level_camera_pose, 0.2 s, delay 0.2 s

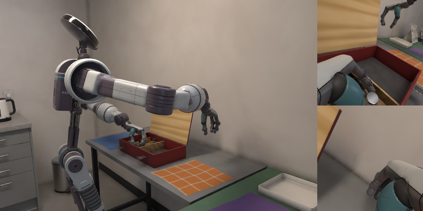R 294 450 1559, 0 100 -1, 75 1 66, 45, tips 21 25 153, 30 90 155, 6 91 154. L -155 582 1743, 5 68 -73, -100 0 -8, 23, tips 22 -35 153, 30 -78 155, 6 -79 154. Base. Camera 1493, 0 18 98, 100 3 0
R573612640500600499575501566045t500500500i500500500m500500500 L461646686505568427400500492023t500500500i500500500m500500500 B500500500

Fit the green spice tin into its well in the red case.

R573612640500600499575501566046 L461646686505568427400500493006t501491498i499506499m500501500
